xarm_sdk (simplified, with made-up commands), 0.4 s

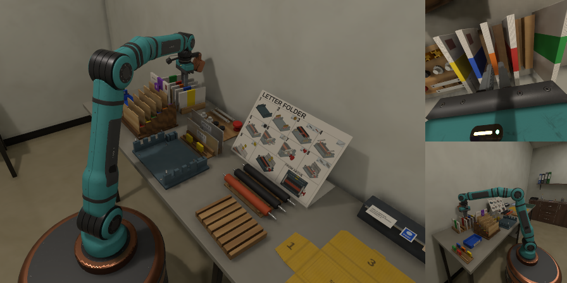R 743 305 125, 0 0 -100, 16 99 0, 12. Camera -162 -809 802, 58 56 -59, 72 -69 6
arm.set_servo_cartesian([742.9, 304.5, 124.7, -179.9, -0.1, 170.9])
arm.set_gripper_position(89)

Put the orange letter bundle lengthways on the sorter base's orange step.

arm.set_servo_cartesian([743.7, 303.7, 137.0, -179.9, -0.1, 170.9])
arm.set_gripper_position(0)
